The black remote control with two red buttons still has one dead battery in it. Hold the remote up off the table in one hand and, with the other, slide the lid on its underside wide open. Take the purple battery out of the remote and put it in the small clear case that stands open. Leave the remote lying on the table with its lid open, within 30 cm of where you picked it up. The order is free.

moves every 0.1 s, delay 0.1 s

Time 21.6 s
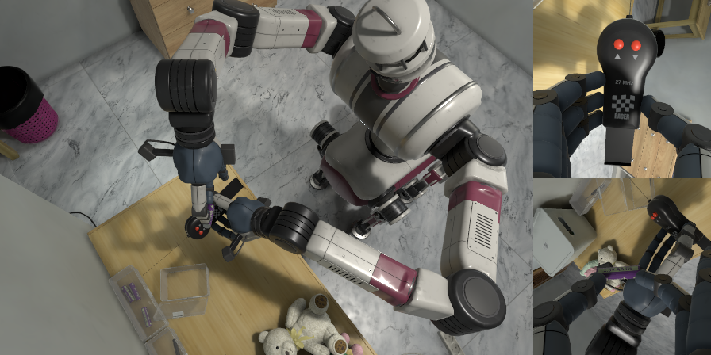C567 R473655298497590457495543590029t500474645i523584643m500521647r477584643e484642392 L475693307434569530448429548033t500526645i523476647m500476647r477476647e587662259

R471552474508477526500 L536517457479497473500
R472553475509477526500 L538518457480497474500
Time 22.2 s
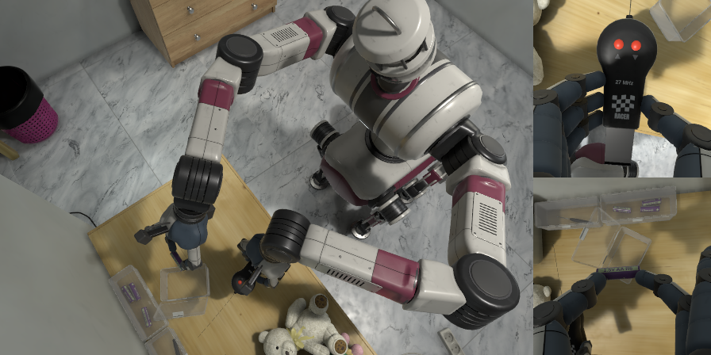C567 R454689283467588466435505576029t500474645i523584643m500521647r477584643e486656379 L499708280480598493421489561033t500526645i523476647m500476647r477476647e586653263

R483546483509484516500 L509548491496499495500
R488541487508487512500 L505542496498499497500
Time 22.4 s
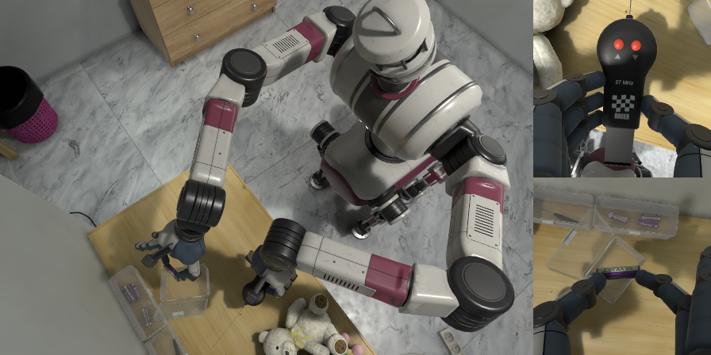C567 R450700279460586468425489565029t500474645i523584643m500521647r477584643e488661375 L502719276488599488420498560033t500526645i523476647m500476647r477476647e586656262

R493534491505491508500 L503534498
R495528495503495505500 L501528500499500500500
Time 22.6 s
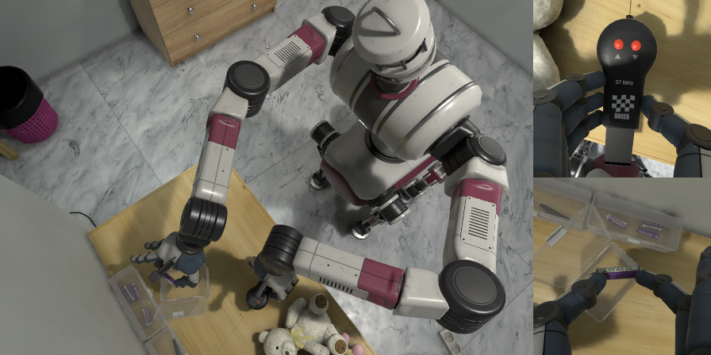C567 R447708276455584469420478556029t500474645i523584643m500521647r477584643e490666371 L504728275491599486420501560033t500526645i523476647m500476647r477476647e585659261

R497516498501498503500 L500521500
R500506499 L500514500
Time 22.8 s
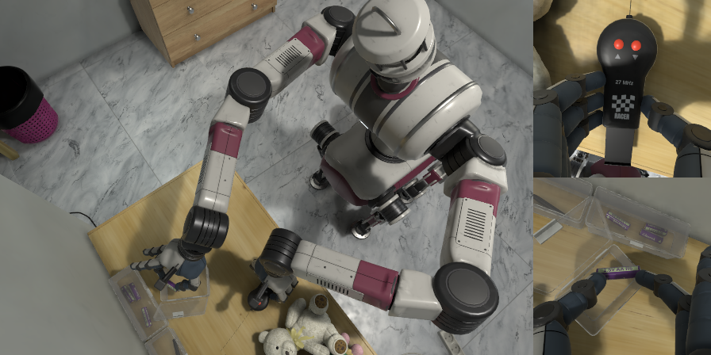C567 R445715275453583469419473552029t500474645i523584643m500521647r477584643e491669370 L504734275491599486420501559033t500526645i523476647m500476647r477476647e584662261

L500506501
R500500500
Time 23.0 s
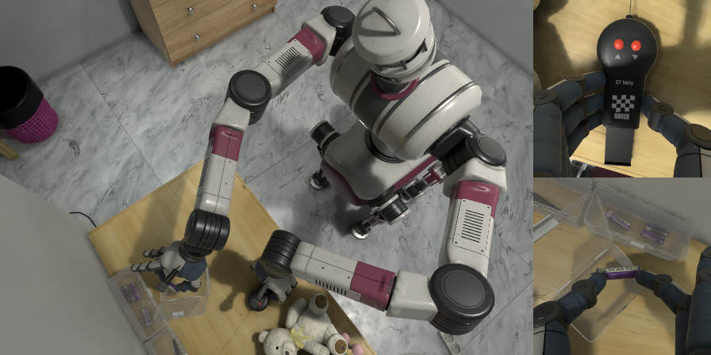C567 R445716274452582469419472551029t500474645i523584643m500521647r477584643e490670370 L504737275491598485420501560033t500526645i523476647m500476647r477476647e584663260

hold
hold
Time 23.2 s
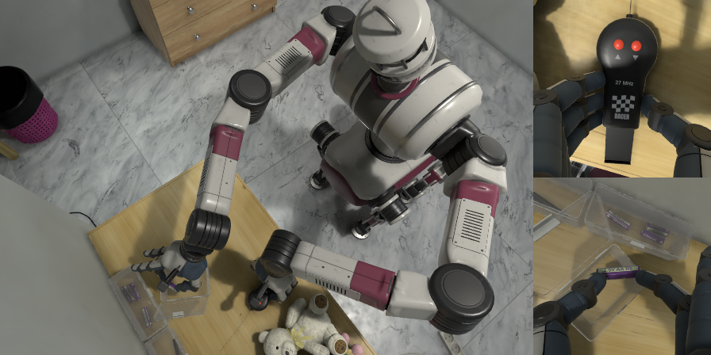C567 R445716274452582469419472551029t500474645i523584643m500521647r477584643e491670370 L504738275491598485420501560033t500526645i523476647m500476647r477476647e584663261

R499506500 Lt500476491i500514496m500514496r500514496
R498512499500501500500 Lt500491498i500505499m500505499r500505499
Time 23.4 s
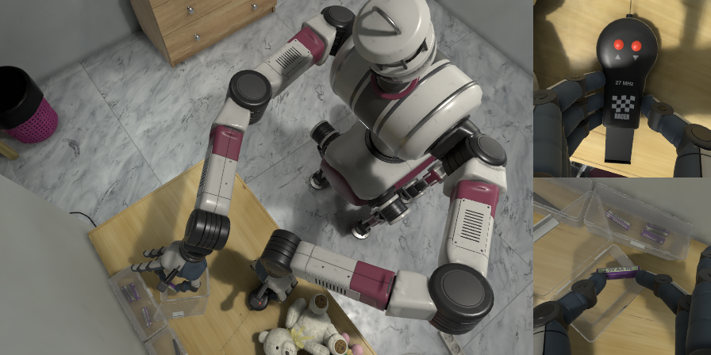C567 R445716274452582469419472552029t500474645i523584643m500521647r477584643e491670370 L504738275491598485420501560033t500526645i523476647m500476647r477476647e584663261

R498518499 Lt500501500i500499500m500499500r500499500
R499520499 L500501499t500502500i500498500m500498500r500498500
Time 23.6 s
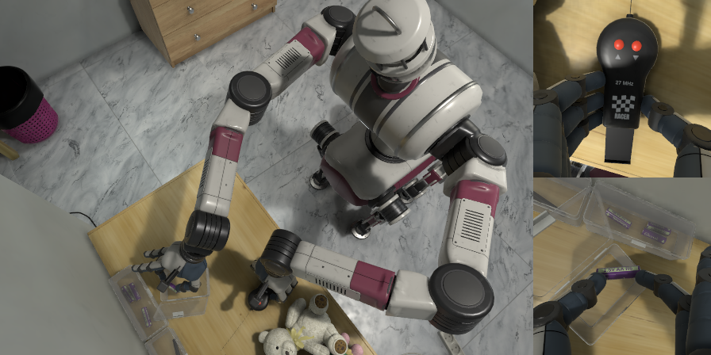C567 R445719274452582469419473552029t500474645i523584643m500521647r477584643e491672370 L504738275491598485420501560034t500527645i523475647m500476647r477476647e584663261

R499521500 Lt500503500i500497500m500497500r500497500
R500522500 L500500500t500503500i500496500m500496500r500496500
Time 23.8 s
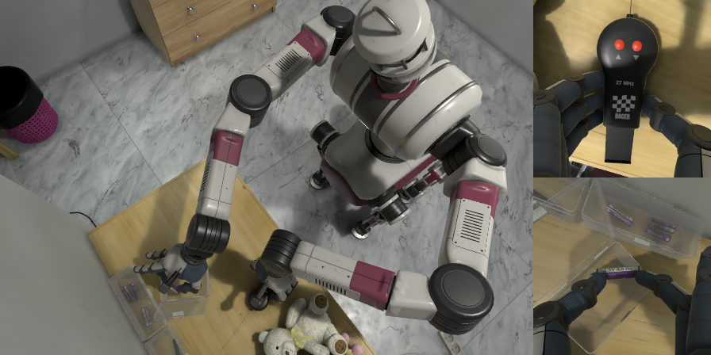C567 R445723274452582469419472552029t500474645i523584643m500521647r477584643e491674369 L504738275491598485420501560037t500529645i523474647m500474647r477474647e584664261

R500519500 L500494500t500506500i500494500m500494500r500494500
R500516500 L500487500t500504500i500496500
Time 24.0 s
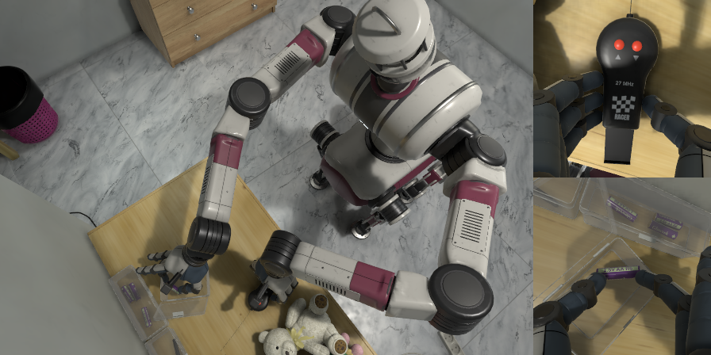C567 R445728274452582469419472552029t500474645i523584643m500521647r477584643e490676369 L504738275491598485420501560040t500530645i523472647m500472647r477473647e584664260

R500513500 L500480500t500502500m500497500
R500510500 L500475500
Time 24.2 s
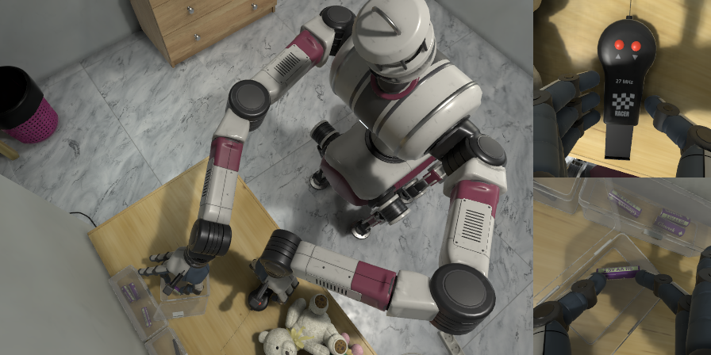C567 R445731274452582469419472552029t500474645i523584643m500521647r477584643e490678369 L504735275491598485420501560047t500533645i523469647m500469647r477469647e584662261

R500506500 L499477500
R500504500 L500482500
